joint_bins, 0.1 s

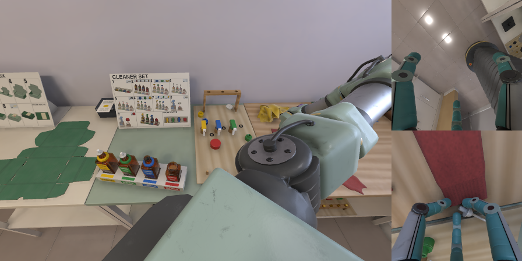R joints 61 114 -124 100 -93 33 66, 41 -635 16, 0 1 -100, 9 100 1, 27, tips 0 -21 147, 18 11 146, -19 11 147. L joints 129 85 -103 124 -127 142 -74, 304 429 349, 0 0 -100, 50 -87 0, 142, tips 0 82 147, 71 -41 147, -71 -41 147. Torso joints 425. Base. Head -52 47. Camera 71 -63 660, 42 -53 -74, -79 -61 0

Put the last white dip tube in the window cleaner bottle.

128 128 128 128 128 128 128 32 128 128 128 127 128 127 128 128 128 128 128 128 128 128 128 128 255 128 128 128 128 128 128 128 128 128 128 128 128 128 128 128
